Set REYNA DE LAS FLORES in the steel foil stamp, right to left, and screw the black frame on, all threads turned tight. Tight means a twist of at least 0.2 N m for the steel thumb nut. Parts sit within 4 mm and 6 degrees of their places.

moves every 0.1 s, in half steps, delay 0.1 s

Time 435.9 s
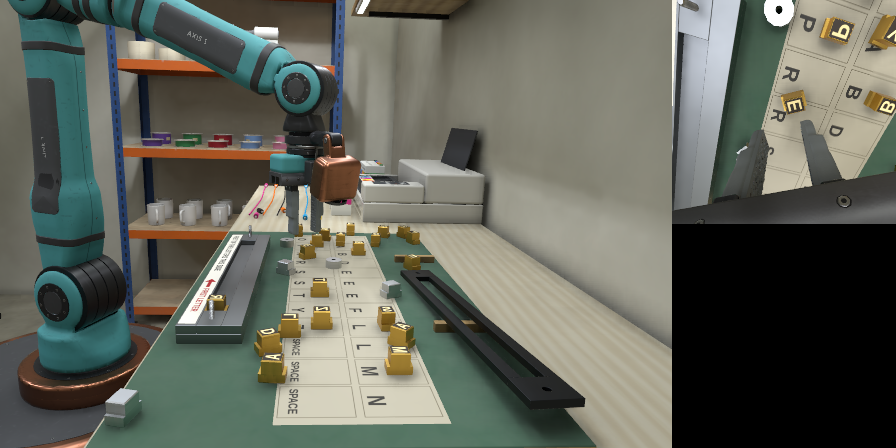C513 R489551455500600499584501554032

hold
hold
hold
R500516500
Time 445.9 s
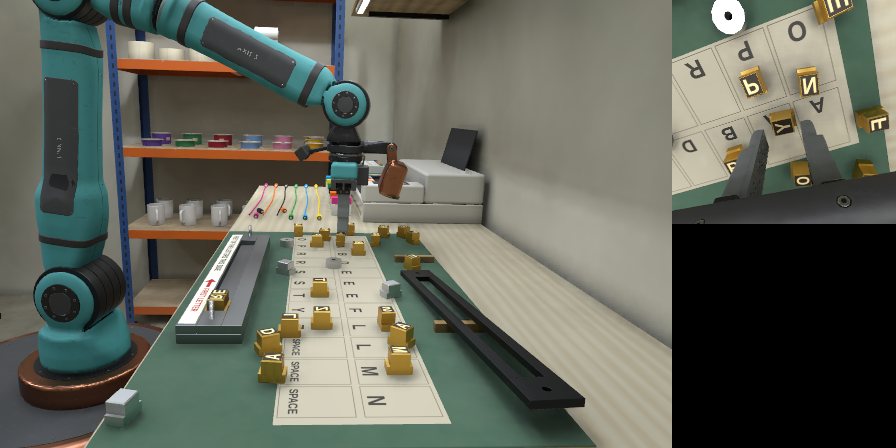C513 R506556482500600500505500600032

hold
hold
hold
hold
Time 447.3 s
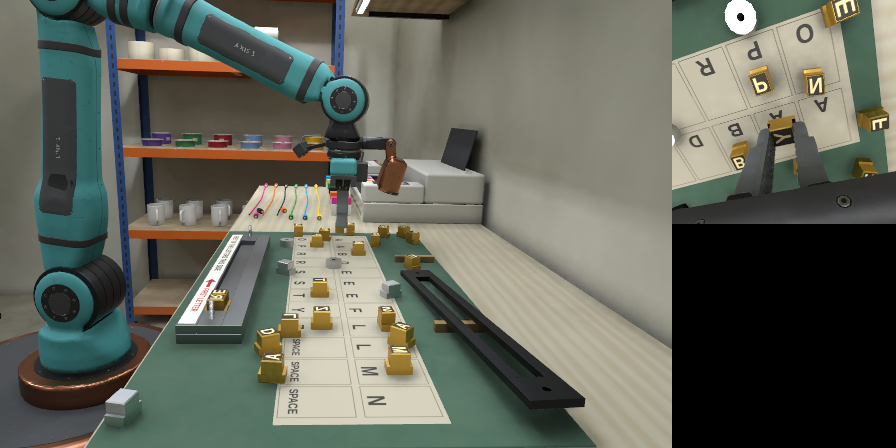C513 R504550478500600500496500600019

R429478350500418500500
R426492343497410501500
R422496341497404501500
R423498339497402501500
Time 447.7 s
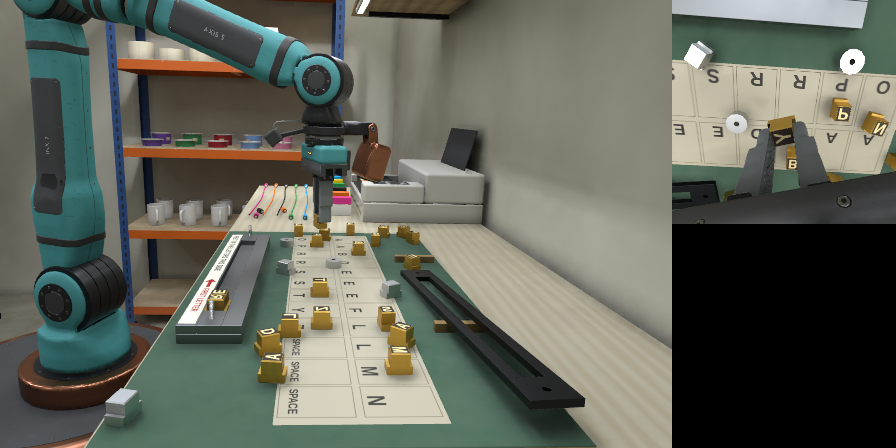C513 R495547458501600501460499592019

R423498339497400501500
R423498339497400501500
R423500339497402501500
R423500339499406502500
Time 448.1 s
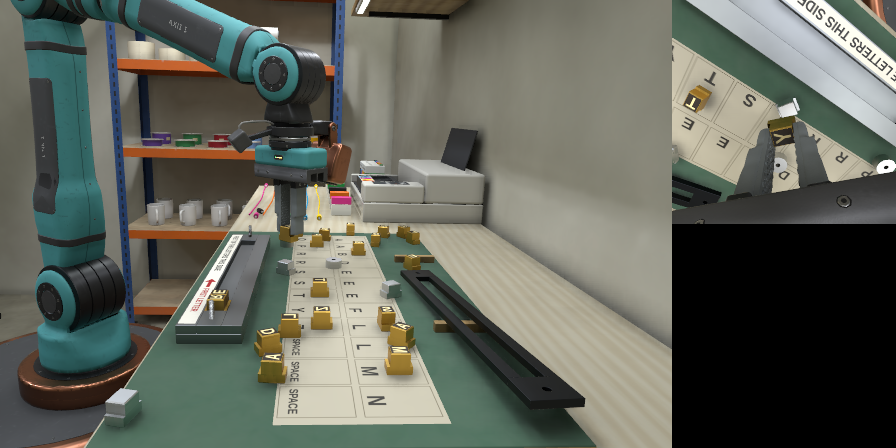C513 R483546433501600500419500558019

R426504343499414502500
R429512350499424502500
R442526377497440501500
R461540415497458501500
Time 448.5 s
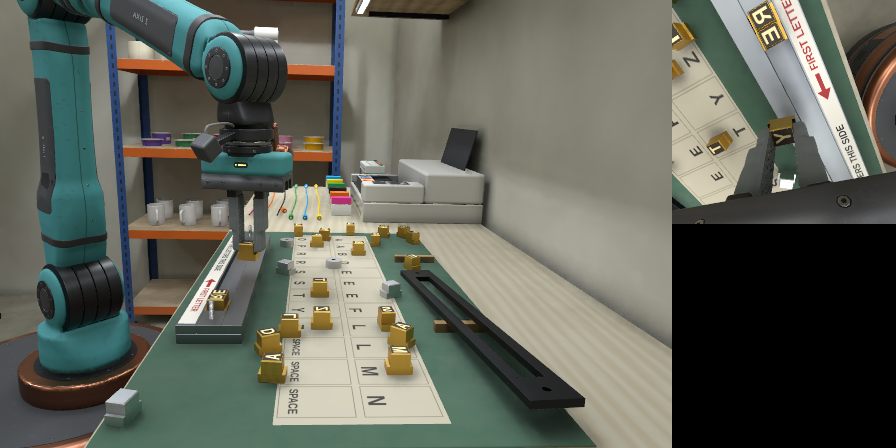C513 R471547409501600501401501514019

R479540454497476501500
R491528480
hold
hold
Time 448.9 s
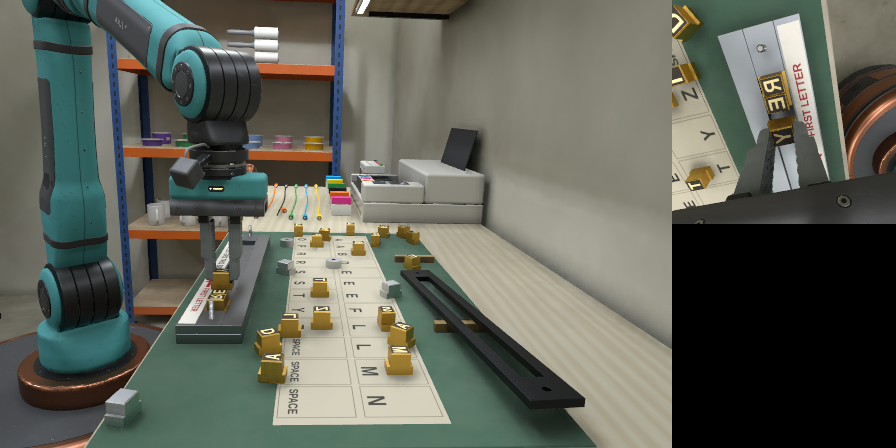C513 R466553398500600500400500495019

R500500500
hold
hold
hold
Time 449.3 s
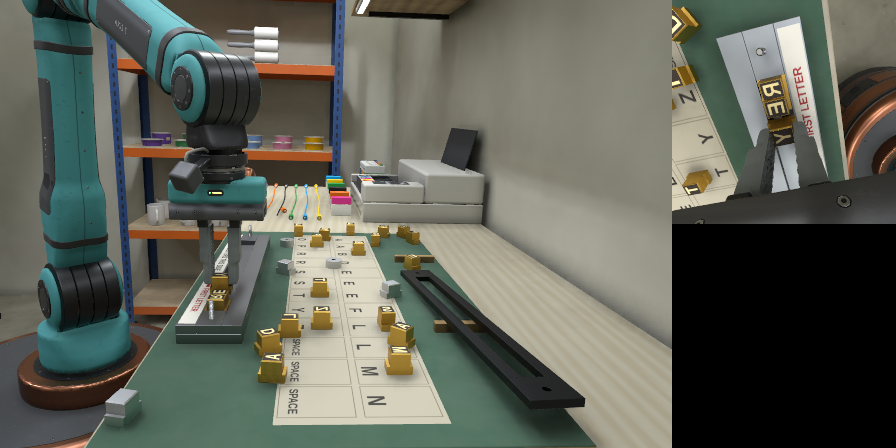C513 R466554398500600500400500495019

hold
R500496504
hold
hold
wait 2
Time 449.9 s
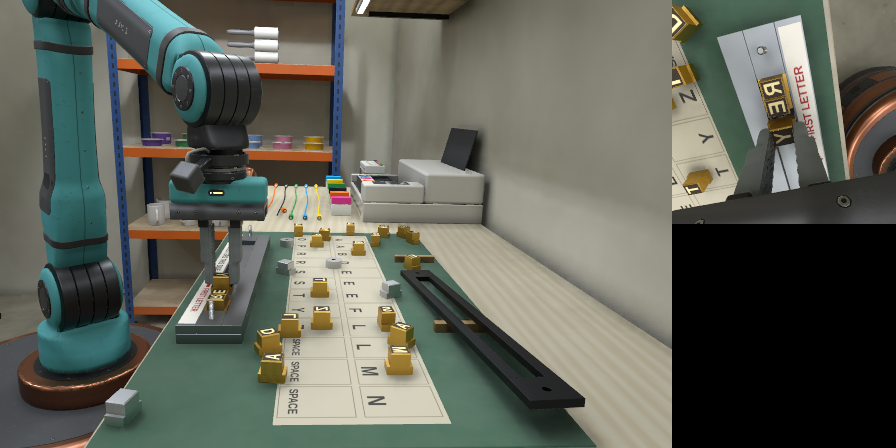C513 R466554398500600500400500495019

R498502499
R498508499
R499516497
R499520497
R498516496
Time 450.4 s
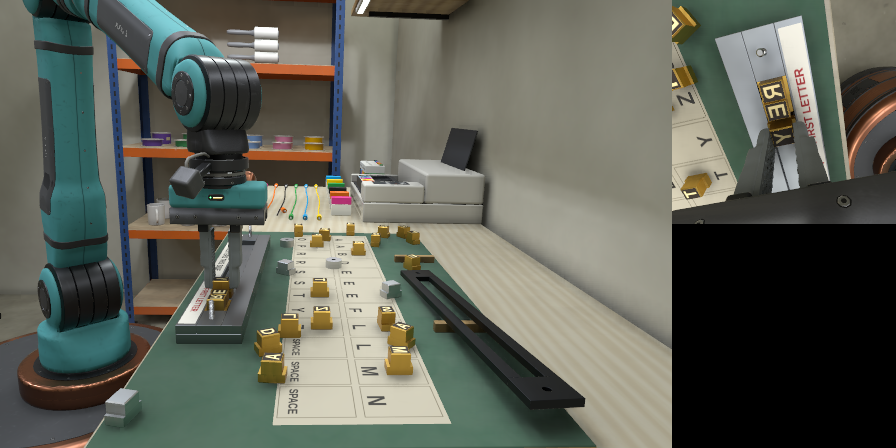C513 R466556397500600500400500495019

R499508494
hold
hold
hold
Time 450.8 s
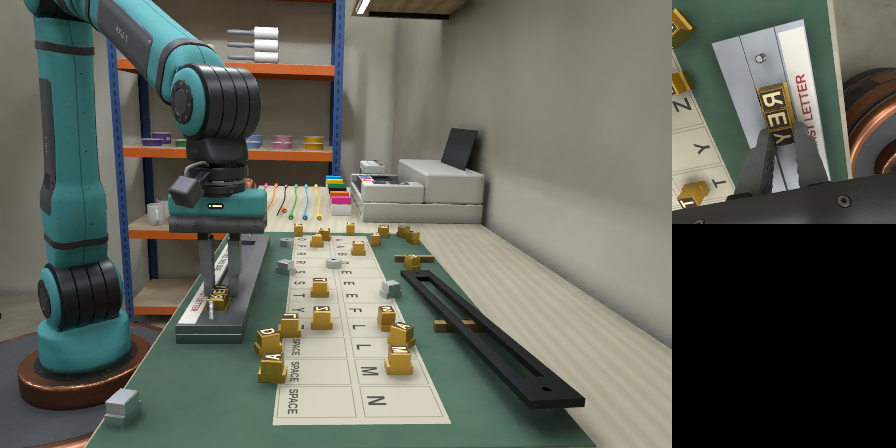C513 R466557397500600500400500495019

R499498502500500500513
hold
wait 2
R499492502
R501470510
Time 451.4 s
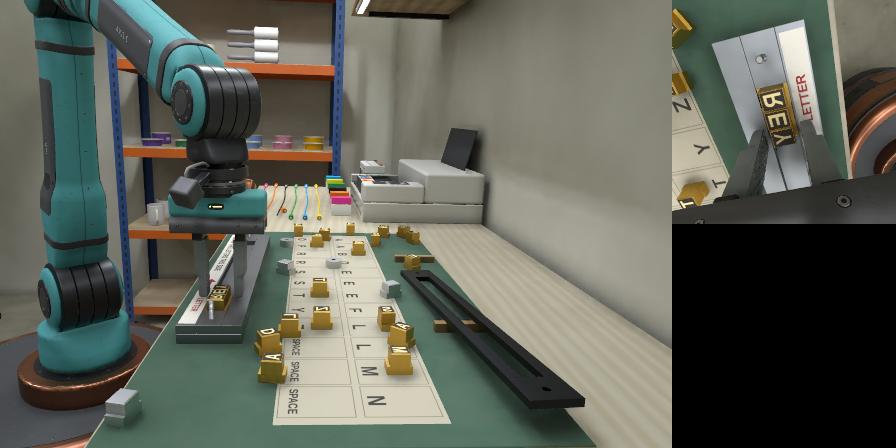C513 R466557397500600500400500495032

R506448525
R519446568498502499500
R532460612500504500500
R543478647500508500500
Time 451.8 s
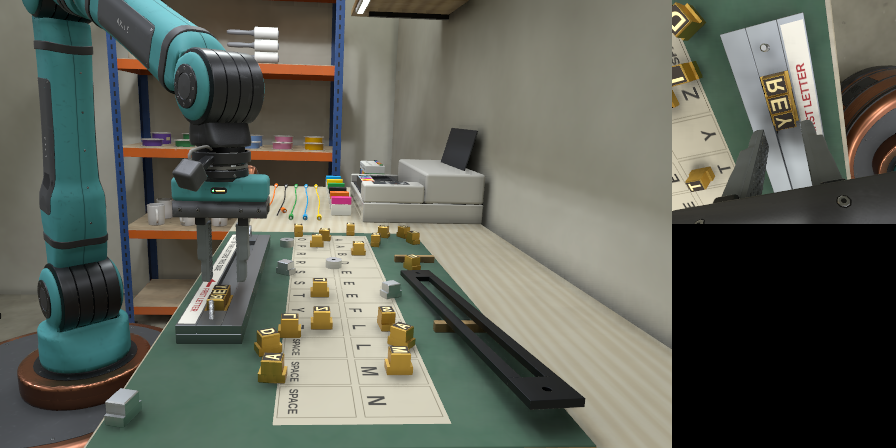C513 R468551402500600500400500496032

R548490662500508500500
R549496667500510500500
R550498670500510500500
R550498670501510498500
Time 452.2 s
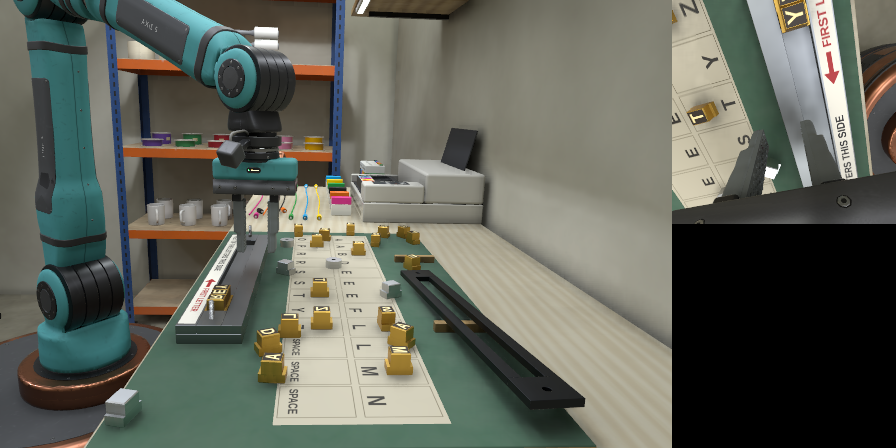C513 R475549423500600499400500499032

R550498670503510499500
R550500670503510499500
R550498670503510499500
R550498670501510498500
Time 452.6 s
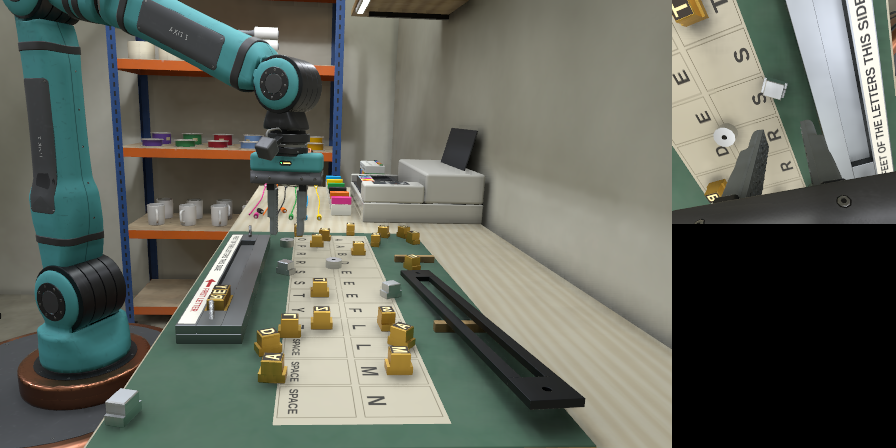C513 R483549449500600499400500505032

R548498669501510498500
R547502663503508499500
R544504652503508499500
R536512624
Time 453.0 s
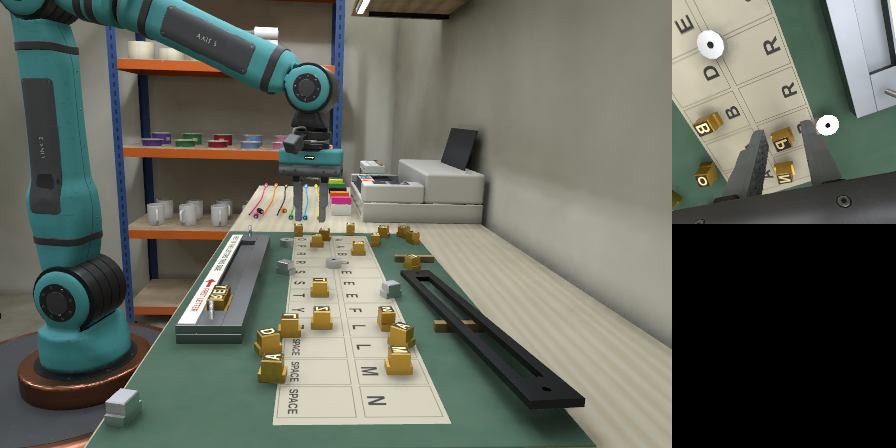C513 R492550477500600499401500511032

R527518590
R515518552
hold
hold
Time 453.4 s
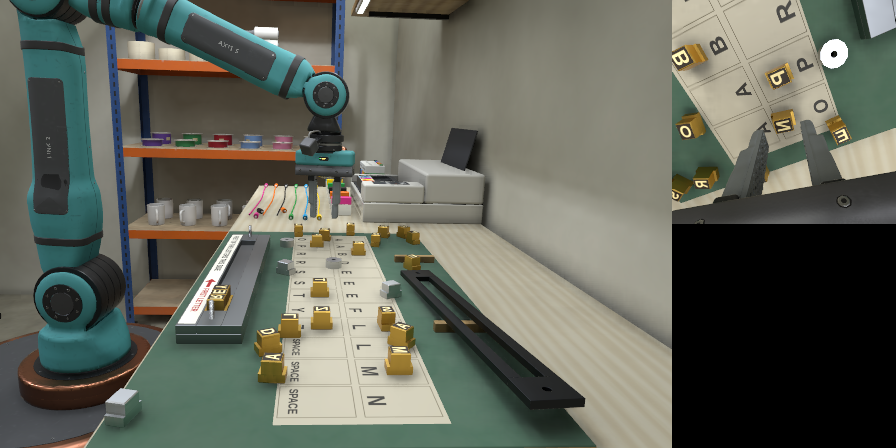C513 R497552491500600499401500513032

hold
R499498502
hold
R497500501
R498516499
R498532499
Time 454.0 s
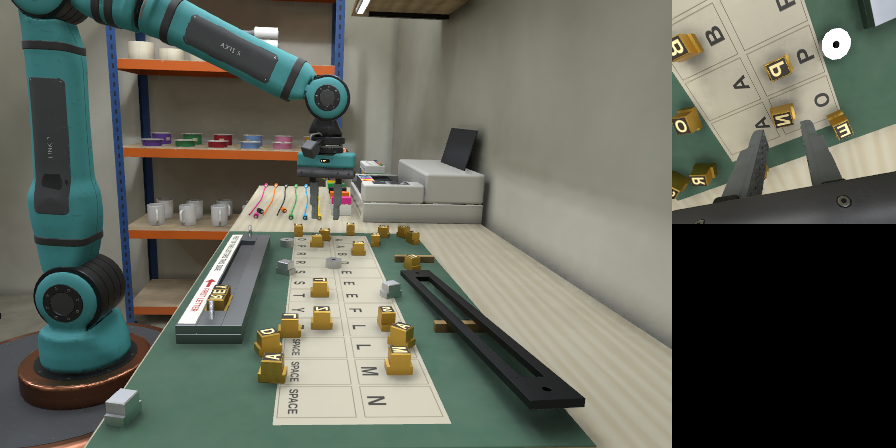C513 R497553492500600500401500513032

R498542499
R498540499
R497528501
hold
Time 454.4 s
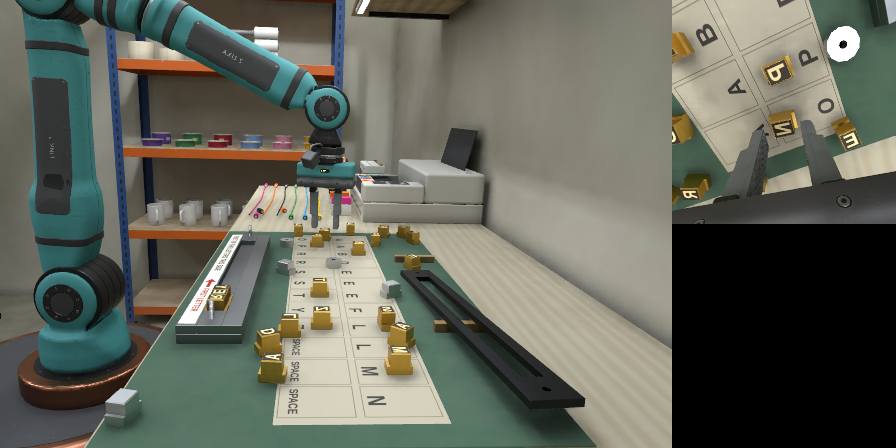C513 R497559492500600500401500513032

hold
R498500499
hold
hold
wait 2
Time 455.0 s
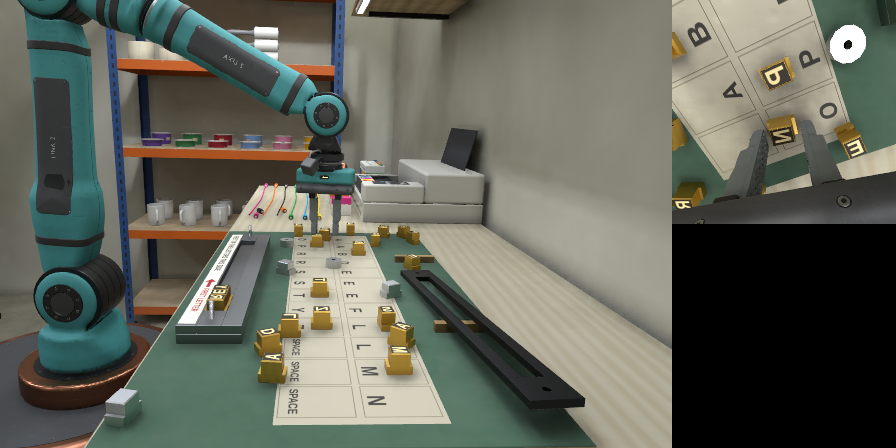C513 R497560492500600500401500513032

hold
R498498499
hold
hold
R498496499500500500468
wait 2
R498498499
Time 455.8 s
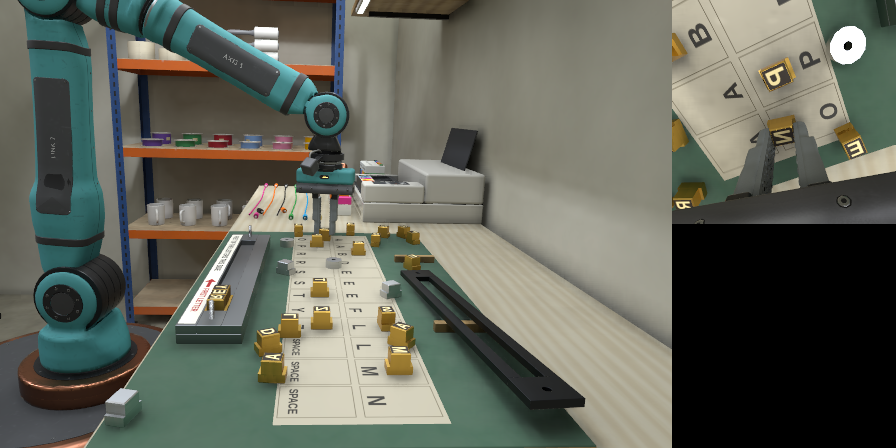C513 R497560492500600500401500513019

R498482499
R498452499
R490426478
R475418438500498500500
R462432391500494500500
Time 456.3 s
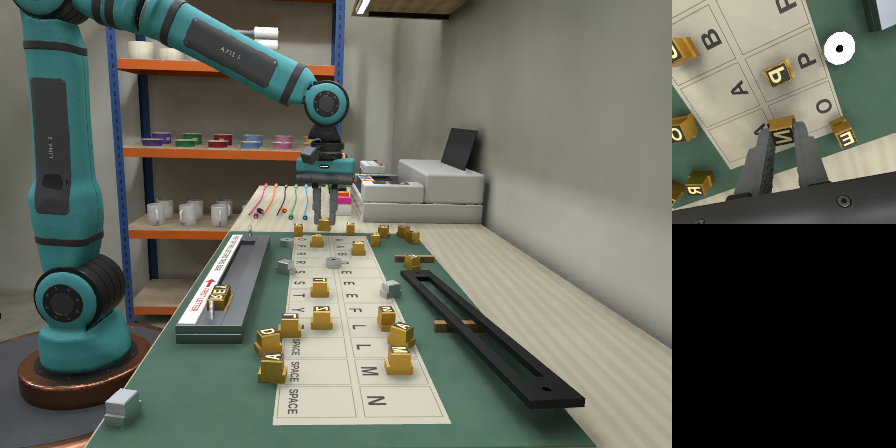C513 R496554490500600500401500513019

R451456359500492500500
R446480341500492500500
R443494335497490501500
R439498333497490501500
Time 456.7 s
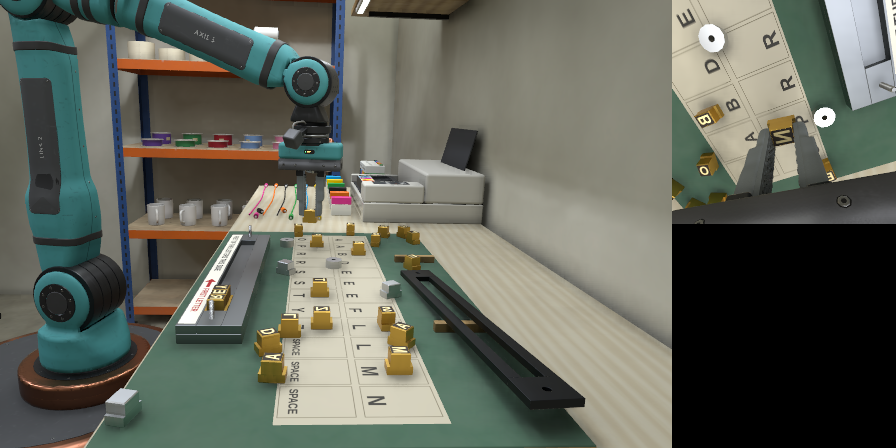C513 R489547469500600501400500509019

R440498331497490501500
R439498330497490501500
R440498331497490501500
R440500331497488501500
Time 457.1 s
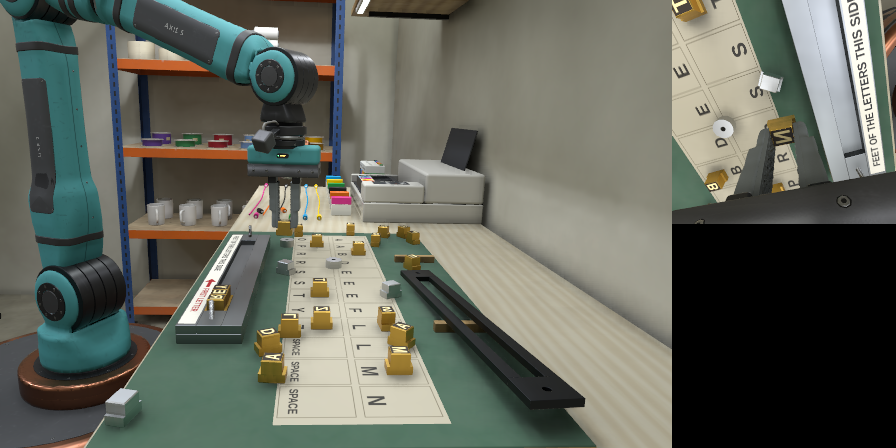C513 R479547440501600501400501502019

R440500331497490501500
R441504334497490501500
R444512340497492501500
R455526368
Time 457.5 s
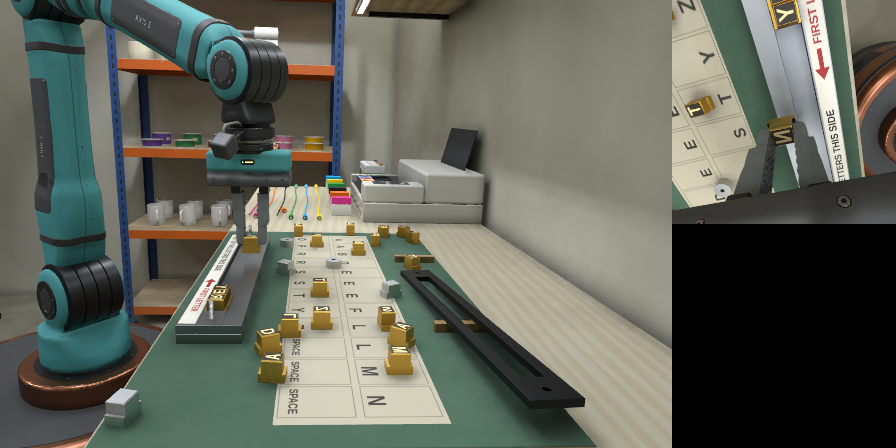C513 R471547417501600501400501497019

R469540410499496502500
R484540450
R492528479
R497514493
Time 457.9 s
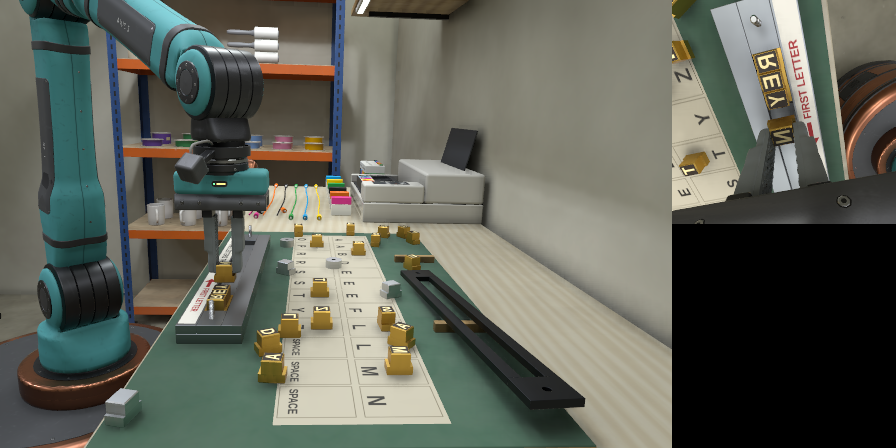C513 R466552403500600501400500495019

hold
hold
hold
hold
hold
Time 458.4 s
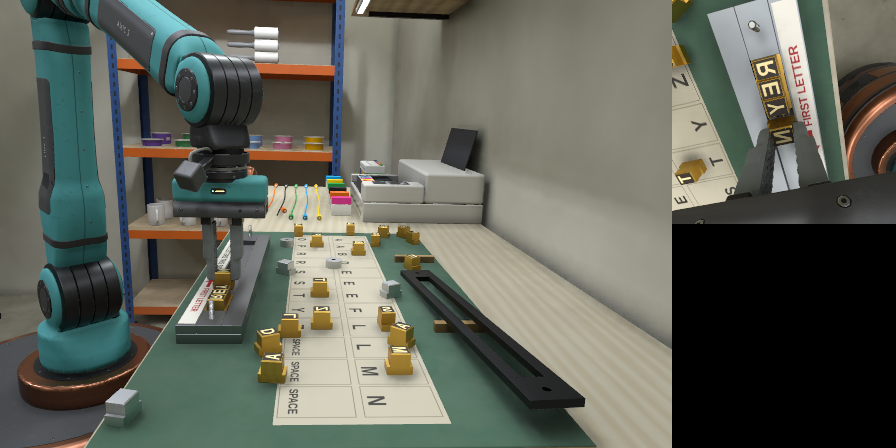C513 R466554402500600500400500495019

hold
R500496504
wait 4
R498504499
R499510497
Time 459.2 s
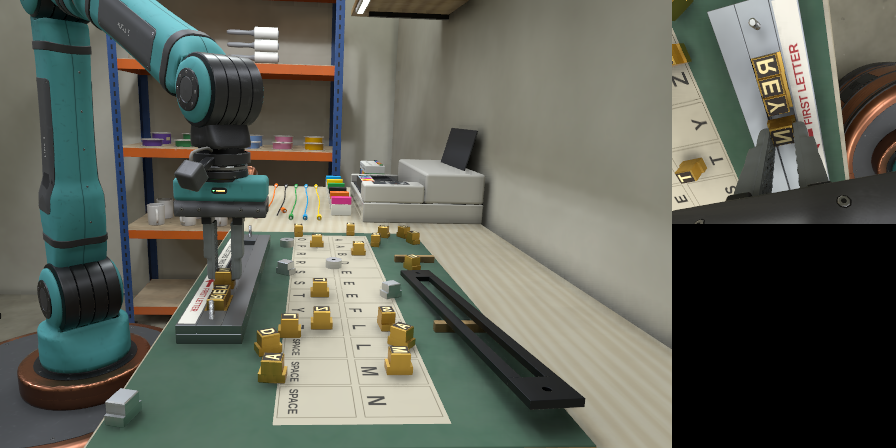C513 R466554403500600500400500495019

R498516496
R499518497
R498514496
R499508494
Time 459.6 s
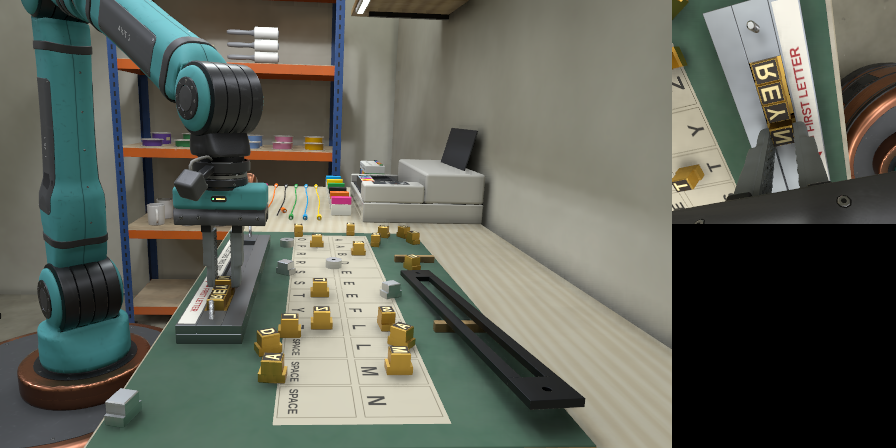C513 R466557402500600501400500495019

hold
hold
hold
hold
R499498502497500501513
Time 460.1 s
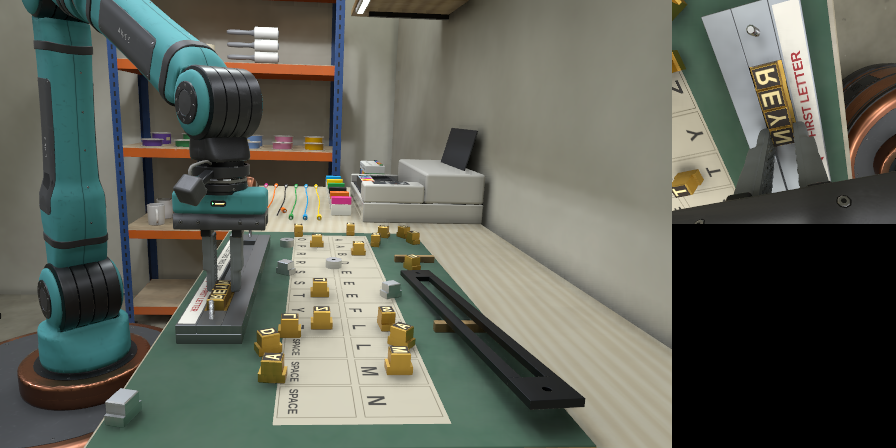C513 R466557401500600501400500495019

hold
hold
R499498502
R502482497
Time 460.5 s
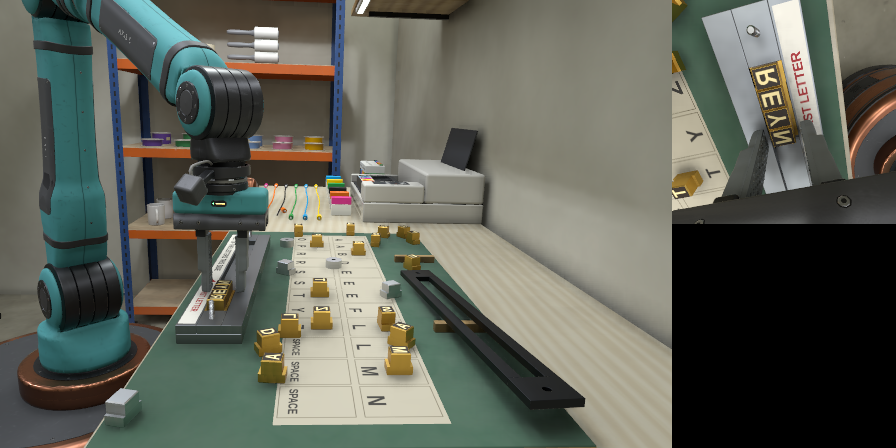C513 R466557401500600500400500495032

R506456487
R520442456500502500500
R542450413500506500500
R563470372500508500500
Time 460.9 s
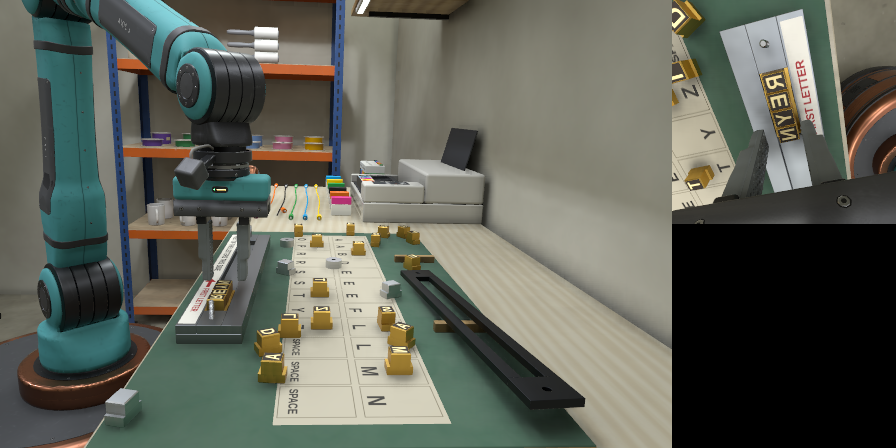C513 R468552398500600499400500496032

R574488346500510500500
R576496340500510500500
R575500342500510500500
R564506363498508499500
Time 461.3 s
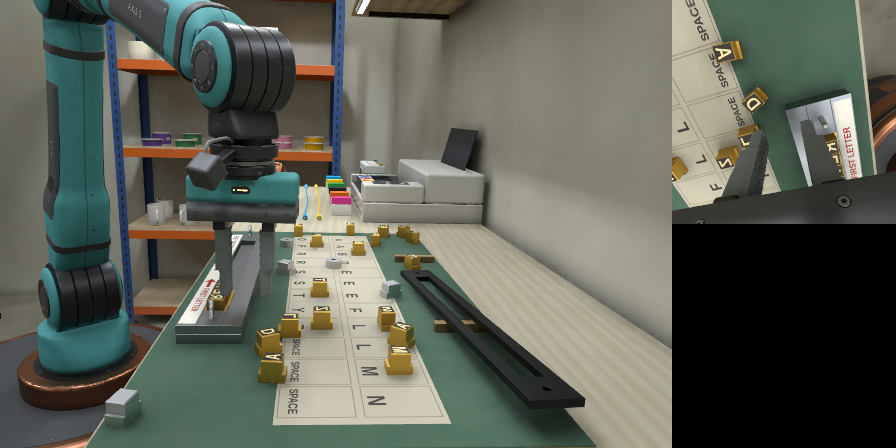C513 R479549374500600500400500501032

R551516395498506499500
R532518433
R517512466
hold
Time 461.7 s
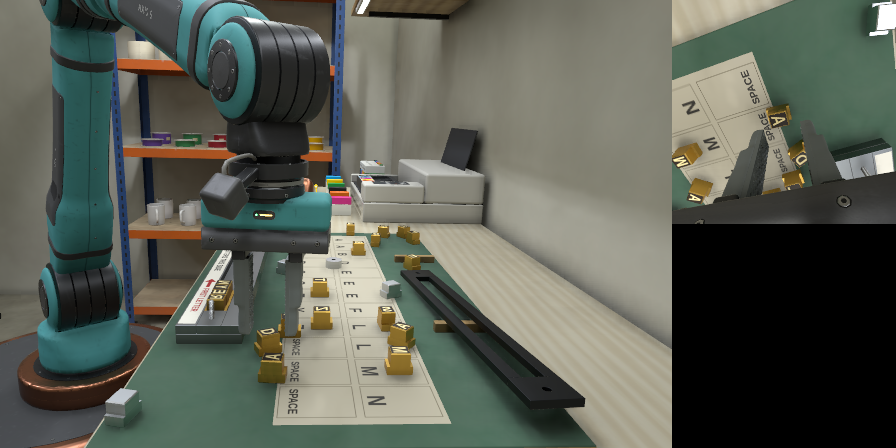C513 R487552357500600500400500504032

hold
hold
R499516502
R499532502500502500500
R499542502
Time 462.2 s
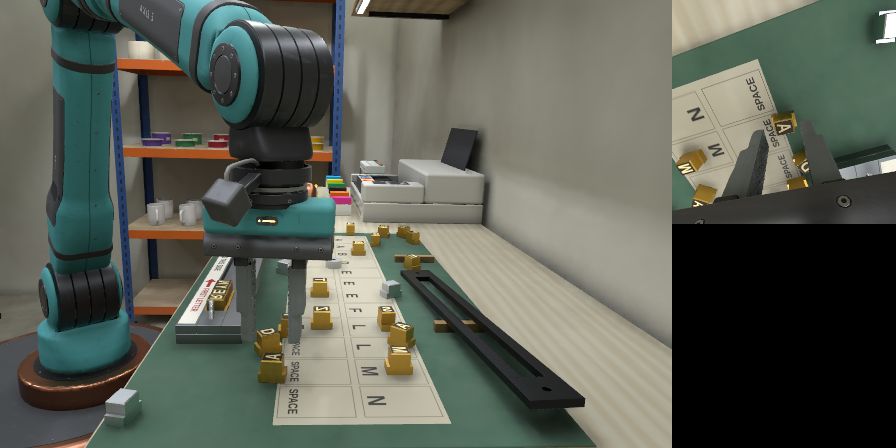C513 R487553357500600500400500504032

R499542502
R499528502
hold
hold
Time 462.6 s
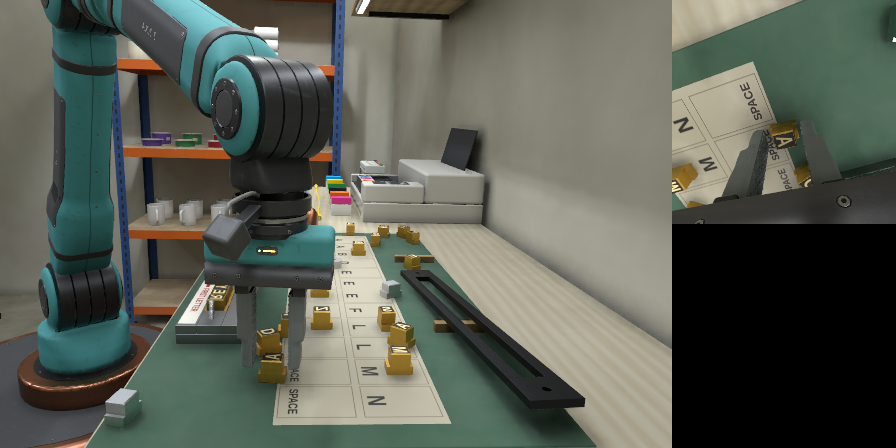C513 R487560356500600500400500505032

hold
hold
R499496502500500500468
hold
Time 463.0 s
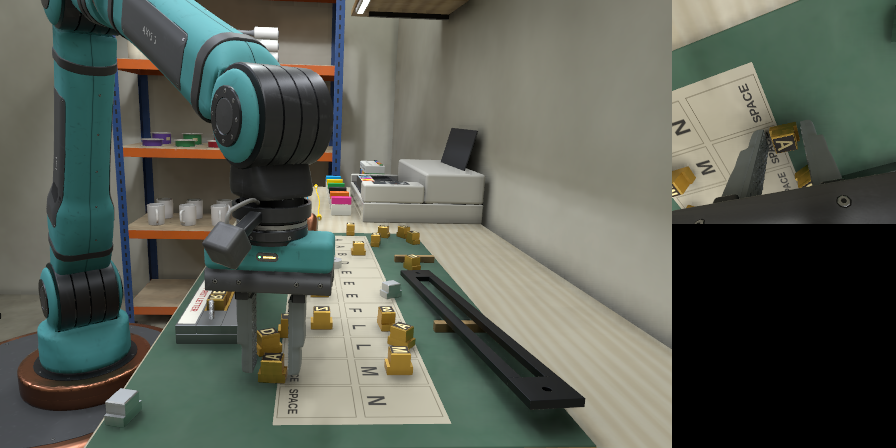C513 R487560357500600500400500505031

hold
hold
R499480502500502500500
R499452502500506500500
R493428515498530499500
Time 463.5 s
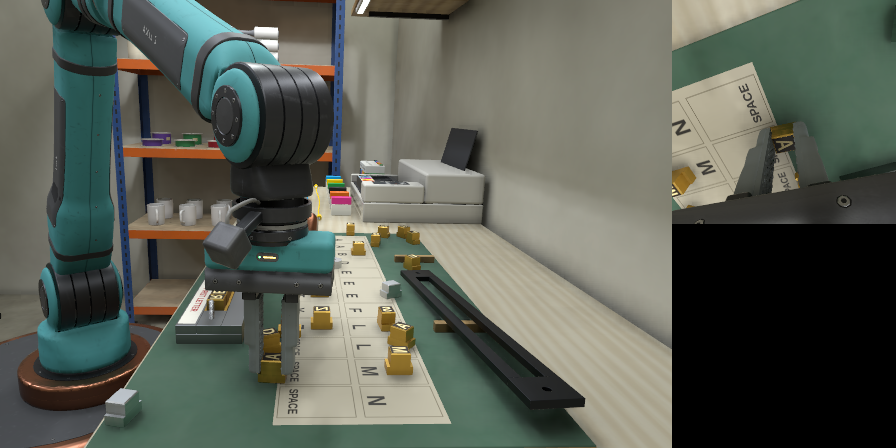C513 R487559356500600500400500505019

R484418537498566499500
R472430560500602500500
R467454576500622500500
R464476581501630498500
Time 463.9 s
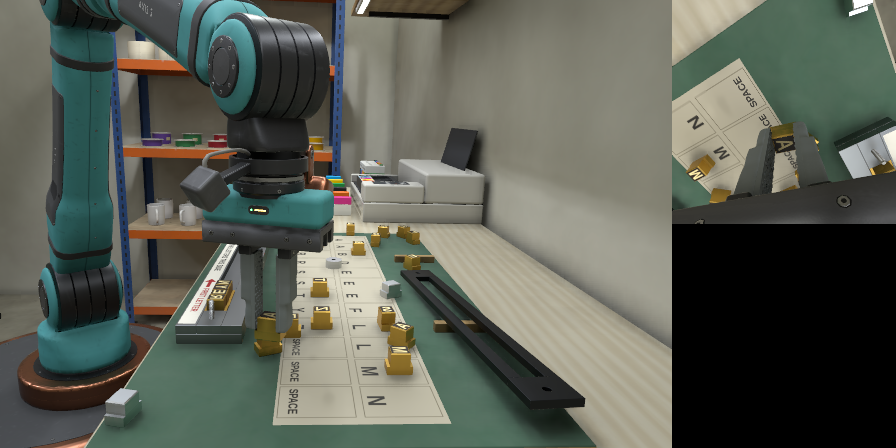C513 R486549361500600500405500532019

R464490581500632500500
R465494579500634500500
R466496578500634500500
R467496576500634500500
